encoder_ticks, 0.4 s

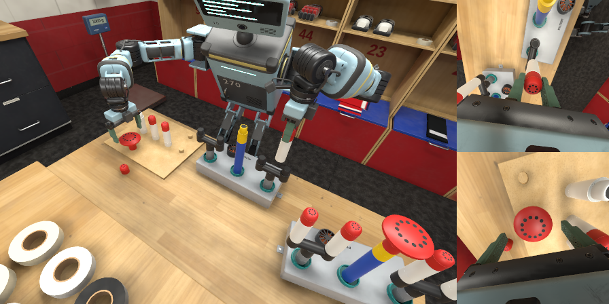R joints 123 49 -91 87 -91 89 -45, 583 -318 104, 0 -1 -100, -99 11 0, 110. L joints 147 49 -89 88 106 -109 -55, 536 312 318, 0 -1 -100, -99 11 0, 31. Torso joints 306. Base. Camera 1063 332 705, -67 -26 -70, -42 90 7
3449,2604,1016,3038,1018,3061,1531,110,3726,2602,1030,3045,3254,810,1427,31,306,0,0,2048

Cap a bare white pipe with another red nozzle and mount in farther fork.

3449,2604,1016,3038,1018,3061,1531,110,3725,2600,1026,3028,3244,812,1409,0,306,0,0,2048
